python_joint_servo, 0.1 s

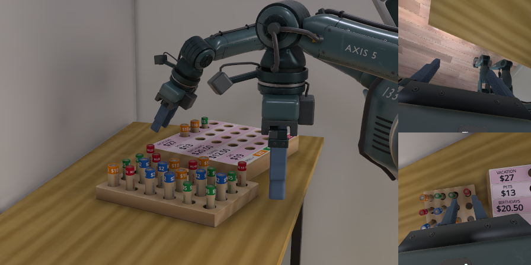R joints 113 34 -111 85 82 -73 -110, 615 -217 146, 46 -16 -88, -31 -95 0, 33. L joints 10 117 11 104 122 -102 18, 328 432 264, 0 0 -100, 0 -100 0, 110. Torso joints 259. Base. Camera 328 1312 583, 12 -95 -28, -99 -13 0
right.servo_j([1.970, 0.594, -1.941, 1.477, 1.438, -1.276, -1.923])
right.gripper.move(0.033)
left.servo_j([0.168, 2.040, 0.187, 1.813, 2.122, -1.783, 0.307])
left.gripper.move(0.110)
torso.move(0.259)
base.move(0.000, 0.000, 0.000)

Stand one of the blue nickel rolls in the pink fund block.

right.servo_j([1.926, 0.449, -1.903, 1.382, 1.440, -1.285, -1.901])
